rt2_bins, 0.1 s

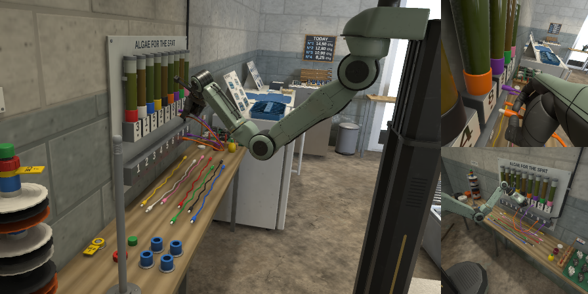R 734 -264 1029, 46 -8 -88, -7 -100 5, 1, tips 22 40 128, 25 67 131, 8 54 76, -14 52 68. Camera 252 1183 1400, 20 -93 -31, -97 -23 5

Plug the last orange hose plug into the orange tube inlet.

0 132 128 128 129 128 129 255 128 128 128 128 128 128 128 128 128 128 128 128
